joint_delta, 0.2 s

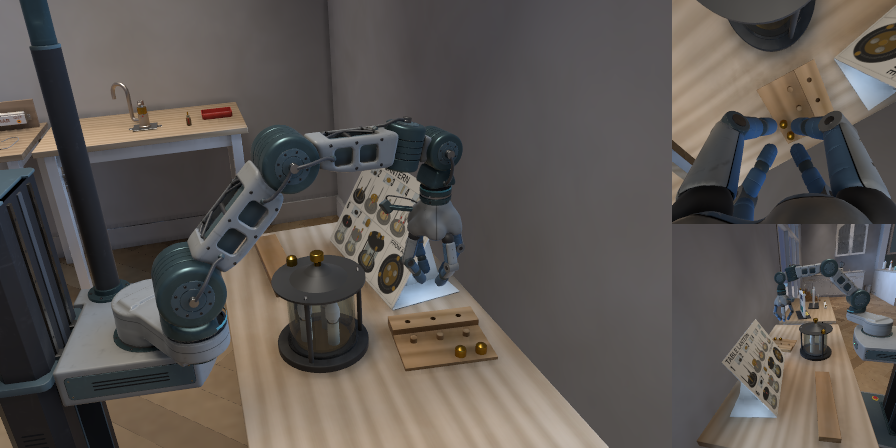R joints 52 -64 37 66 -2 77 -2, 622 -25 201, -1 1 -100, 96 29 -1, 33, tips 0 -26 157, 26 0 157, 0 26 158, -26 0 157. Torso joints 592. Base. Camera 307 -974 785, 12 90 -43, 99 -15 -5

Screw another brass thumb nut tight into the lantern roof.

R474553577451525466296499t500499500i500500500m500500500r500500500 B500500500
